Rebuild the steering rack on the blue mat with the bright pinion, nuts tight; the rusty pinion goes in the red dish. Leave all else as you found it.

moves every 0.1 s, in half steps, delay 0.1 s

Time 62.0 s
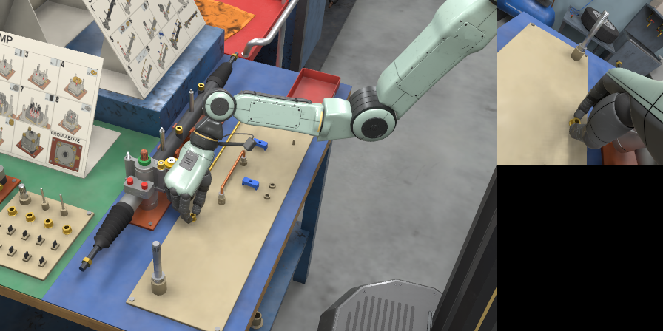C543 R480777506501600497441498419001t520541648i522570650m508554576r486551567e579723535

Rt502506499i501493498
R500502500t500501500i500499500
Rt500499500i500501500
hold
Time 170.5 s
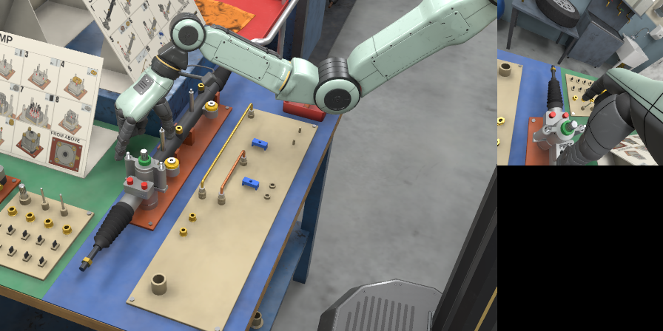C543 R455733517499600500420499439070t519496649i519619650m508552590r487548580e557706537

R538508462500498498500t500511500i500490500
R546542452500496498500t500511500i500490500
R547564447t500511500i500490500
R545572450500498500500t500511500i500490500
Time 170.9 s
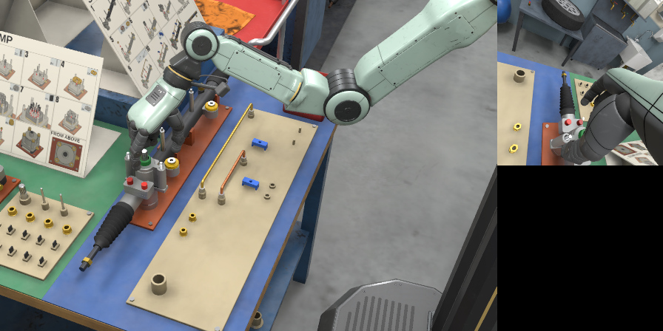C543 R463738508499600500422499438050t519510649i519606650m508552590r487548580e562711534

R544576456500498500500t500510500i500489500
R540582460500498498500t500509500i500490500
R536586464t500508500i500489500
R528590470500498500500t500509500i500489500
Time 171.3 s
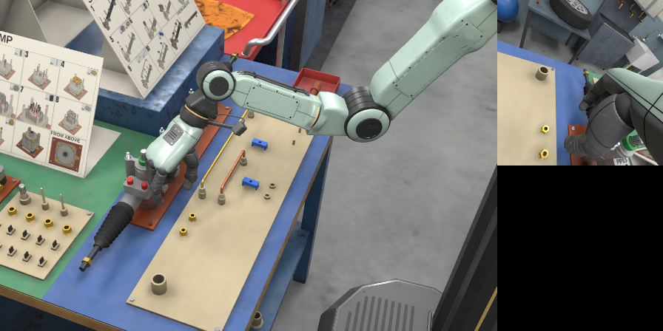C543 R472755498500600500423500437032t519522649i519593650m508552590r487548580e574719530

R521582479t500509500i501489500
R511566489t500509500i501494500
R504542496t500503500i501494500
R502518498t500499500i500498500
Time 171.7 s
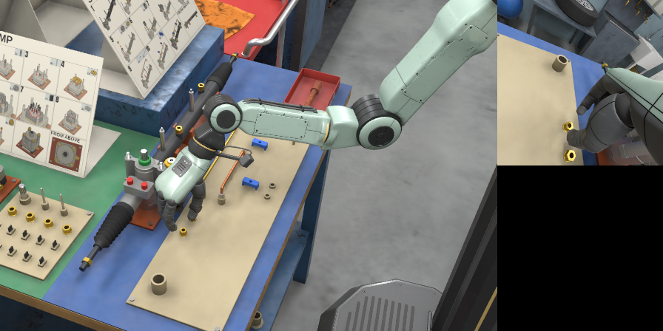C543 R476771494500600500423500436016t519532649i520582650m508552590r487548580e580723529

Rt501506498i501491498m500501499r500500499
Rt500501500i500498500m500501500r499500500
Rt501506499i501494499r500500499
Rt501512497i502488497m500500497r500500497
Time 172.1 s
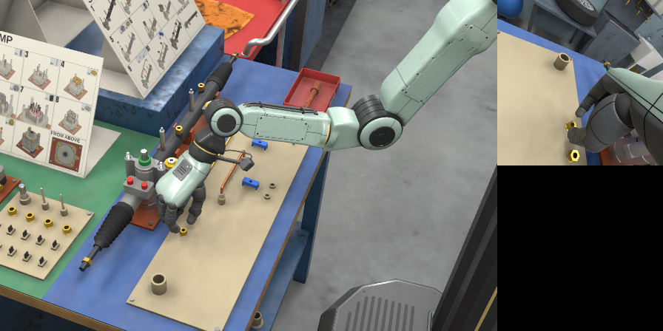C543 R476772494500600500423500436011t520535648i521577650m508553589r486548579e581723529

Rt500501500i500499500m499500500r501500500
Rt499496501i499506501r500500501
Rm500500502
hold
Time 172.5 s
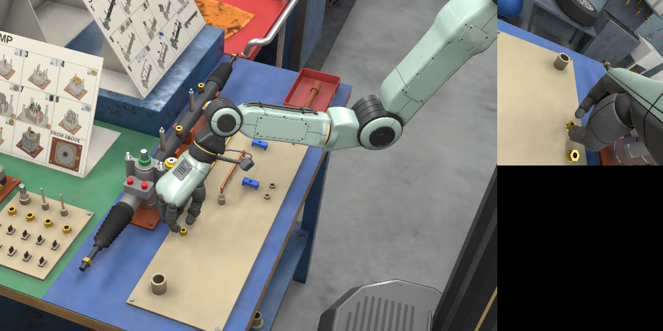C543 R476772494500600500423500436008t520537648i521575650m508553589r487548579e581723529

hold
hold
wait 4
R500518500
R500532500
